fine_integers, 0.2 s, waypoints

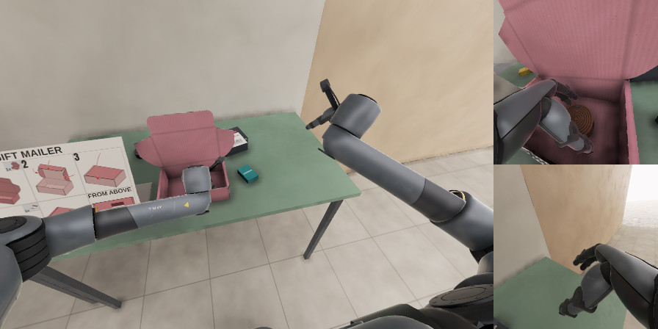R 597 -377 285, 66 20 -73, 34 -94 5, 79, tips 17 -1 123, 28 94 125, 6 95 125, -13 40 67. L 652 27 40, 25 -29 -92, -78 -63 -1, 86, tips 17 5 124, 28 -97 125, 6 -98 125, -13 -41 64. Base. Camera 130 -20 615, 70 -17 -70, -24 -97 0
59707,-37724,28522,-27993,-5124,-11202,7854,1695,-68,12346,2789,9408,12503,560,9464,12454,-1310,4021,6687,65223,2714,3967,26431,-12693,5427,8588,1686,458,12360,2821,-9748,12496,560,-9812,12462,-1320,-4081,6450,0,0,0

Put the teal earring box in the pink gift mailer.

60093,-31644,21979,-28041,-5095,-11211,7826,1704,-91,12342,2801,9441,12514,560,9420,12454,-1312,4020,6676,63591,4553,10537,26435,-12701,5419,8201,1689,9,12411,2834,-9610,12494,560,-9565,12461,-1323,-3997,6666,-2,-1,14
